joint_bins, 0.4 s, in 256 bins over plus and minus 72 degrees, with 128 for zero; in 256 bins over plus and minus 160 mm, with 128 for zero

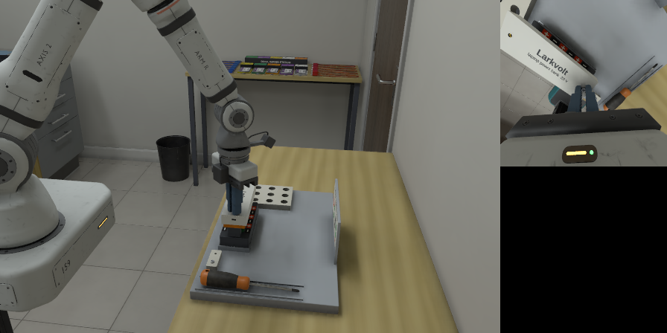R joints -26 28 122 0 30 161, 450 192 931, -1 0 -100, 71 -71 0, 7. Torso joints 548. Base. Camera 613 -664 1440, -13 90 -42, 99 15 0

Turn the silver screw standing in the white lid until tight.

128 128 128 128 128 128 51 128 128 128 128
